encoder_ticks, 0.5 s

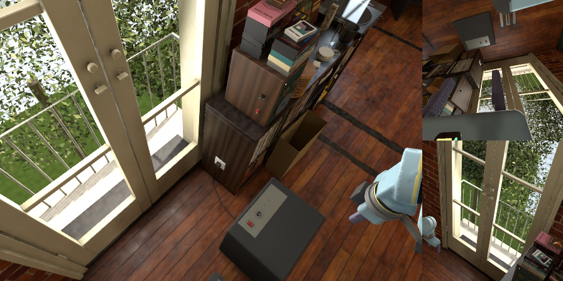R joints 0 -12 -41 93 -47 118 -81, 244 -239 1339, 0 0 -100, 0 100 0, 72. Torso joints 547. Base. Camera 387 112 1880, 31 -43 -85, -74 -67 7
2051,1917,1584,3108,1512,3386,1129,72,547,0,0,2048

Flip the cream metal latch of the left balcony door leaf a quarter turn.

2051,1919,1583,3107,1513,3386,1129,72,547,28,0,2048
